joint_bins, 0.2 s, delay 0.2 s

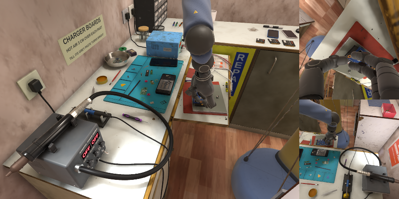R joints 82 41 -120 110 -74 -6 -120, 532 -291 812, -27 -16 -95, 17 -98 12, 2, tips 0 -14 159, 15 14 161, -15 9 159. Torso joints 853. Base. Camera 943 229 1382, -21 -72 -66, -95 31 -4

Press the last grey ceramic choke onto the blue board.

122 142 136 129 135 133 167 0 128 128 128 128 128 128 128 128 128 128 128 128 128
